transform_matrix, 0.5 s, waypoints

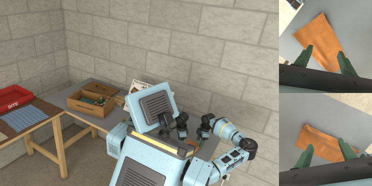R 492 -133 95, -4 9 -99, -85 -53 -1, 63. L 412 -22 94, 5 -8 -100, 83 55 0, 63. Base. Camera -804 -371 1137, 76 44 -48, 53 -85 6
right matrix: 0.531 -0.846 -0.042 0.492 -0.841 -0.533 0.092 -0.133 -0.101 -0.014 -0.995 0.095; gripper: 0.063
left matrix: -0.552 0.832 0.052 0.412 0.828 0.555 -0.083 -0.022 -0.098 -0.003 -0.995 0.094; gripper: 0.063
base: 0.000 0.000 0.000

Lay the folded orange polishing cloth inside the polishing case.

right matrix: 0.219 -0.975 -0.028 0.467 -0.962 -0.221 0.158 -0.121 -0.161 -0.008 -0.987 0.082; gripper: 0.066
left matrix: -0.237 0.971 0.029 0.442 0.960 0.239 -0.144 -0.016 -0.146 -0.006 -0.989 0.082; gripper: 0.066
base: 0.000 0.000 -0.001
